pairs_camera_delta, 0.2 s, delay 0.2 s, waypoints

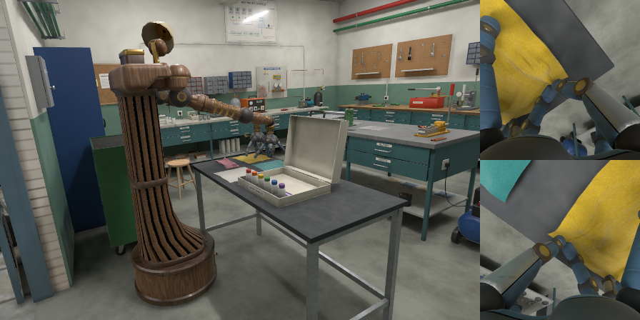R 248 -33 2308, 5 96 26, -49 -20 85, 0, tips 0 0 179, 146 0 157, 1 17 179, -146 0 158. L 158 -65 2453, 6 97 25, -48 -19 85, 0, tips 0 -5 173, 116 0 177, -1 -21 177, -116 0 177. Base. Camera 590, -5 -97 -26

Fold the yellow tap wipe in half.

R: position x=-2 y=-4 z=-1 rotation rx=-0.1 ry=+0.1 rz=-0.3 thumb thumb_x=+0 thumb_y=+20 thumb_z=-12 index index_x=-8 index_y=+0 index_z=+7 middle middle_x=-1 middle_y=-29 middle_z=-18 ring ring_x=+7 ring_y=+0 ring_z=+6 | L: position x=-2 y=-5 z=-3 rotation rx=+0.6 ry=+0.0 rz=+0.3 thumb thumb_x=+0 thumb_y=-10 thumb_z=-7 index index_x=+0 index_y=+0 index_z=+0 middle middle_x=+0 middle_y=+27 middle_z=-17 ring ring_x=+0 ring_y=+0 ring_z=+0 | base forward=+0 left=+0 turn_left=+0.0
